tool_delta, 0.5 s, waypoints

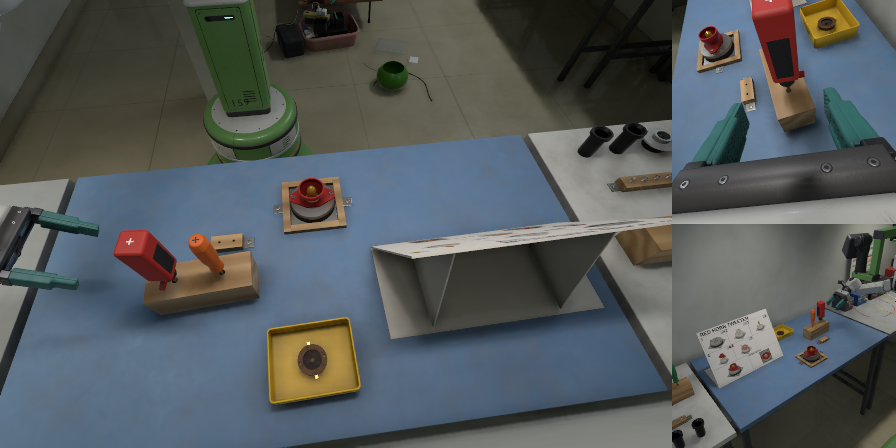R -398 459 226, 85 52 2, 2 1 -100, 80. Base. Camera 638, -1 85 52, 100 1 0

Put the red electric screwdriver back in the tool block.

done
